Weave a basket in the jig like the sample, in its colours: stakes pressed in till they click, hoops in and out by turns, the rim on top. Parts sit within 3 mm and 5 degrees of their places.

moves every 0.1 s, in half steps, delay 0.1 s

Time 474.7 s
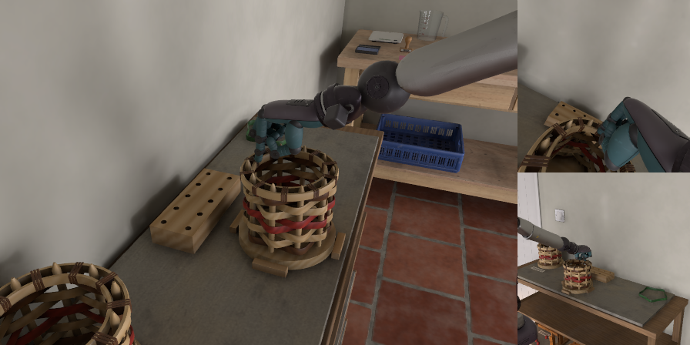C532 R506591408462592508418463543000t521544580i517551625m506544575r490540566l478539560e620511367

hold
hold
hold
R500536498
R500530498
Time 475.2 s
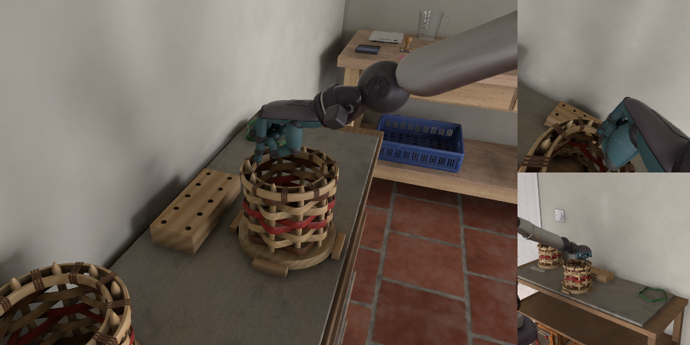C532 R506591408463592508417463543000t521544580i517551625m506544575r490540566l478539560e620511367

R502524498
R502518498
R502512500
R502506500
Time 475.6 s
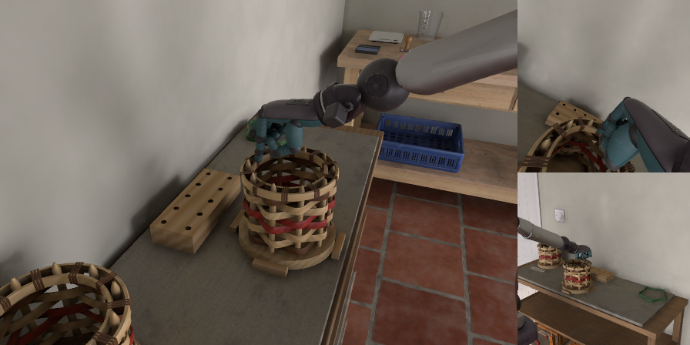C532 R506591408464593507417464543000t521544580i517551625m506544575r490540566l478539560e621511366

R502500502
R502494502
R504478501
R506464499
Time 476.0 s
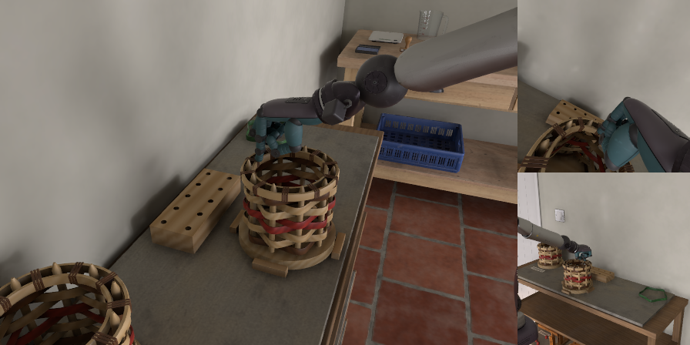C532 R506590408466594507416466543000t521544580i517551625m506544575r490540566l478539560e621511365

R506458499i500501500
R506466499i500499500
R504478499i500499500
hold
